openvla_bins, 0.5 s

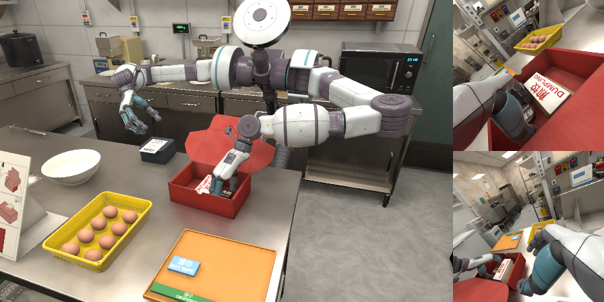R -296 -110 1110, 77 64 2, -39 49 -78, 72, tips 22 12 153, 30 105 154, 5 104 155. L -3 153 1033, 2 87 49, 63 -39 67, 57, tips 21 -19 153, 30 -96 154, 6 -97 154. Base. Camera 1464, -2 -87 -49

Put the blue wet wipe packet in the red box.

128 128 128 128 128 128 154 128 128 128 128 128 128 128 128 128 126 57 88 128 128 128 121 128 128 128 128 128 128 128 128 128 128 128 128
